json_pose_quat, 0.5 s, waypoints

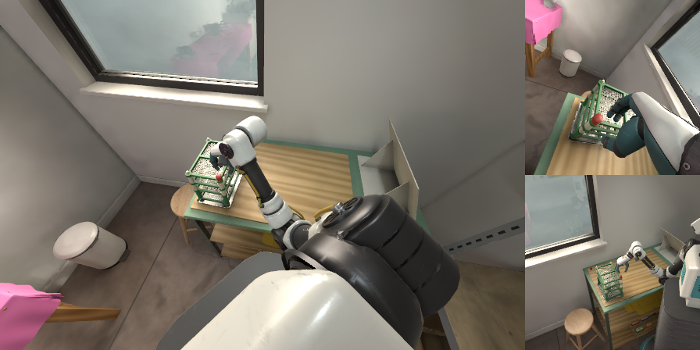R 455 -210 268, 2 4 -100, 93 35 4, 33, tips 16 23 124, 24 71 125, 5 72 125, -10 42 59, -22 40 53. Base. Head -40 52. Camera 50 -50 754, 48 -40 -78, -64 -77 0
{"arm": {"position": [0.455, -0.210, 0.268], "rotation": [0.002, -0.567, -0.823, -0.023], "gripper": 0.033, "thumb": [0.016, 0.023, 0.124], "index": [0.024, 0.071, 0.125], "middle": [0.005, 0.072, 0.125], "ring": [-0.010, 0.042, 0.059], "little": [-0.022, 0.040, 0.053]}, "base": [0.000, 0.000, 0.000], "head": [-0.699, 0.899]}

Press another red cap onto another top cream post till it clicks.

{"arm": {"position": [0.426, -0.309, 0.274], "rotation": [-0.004, -0.588, -0.808, -0.045], "gripper": 0.035, "thumb": [0.015, 0.022, 0.125], "middle": [0.006, 0.072, 0.126], "ring": [-0.010, 0.041, 0.066], "little": [-0.021, 0.039, 0.059]}}
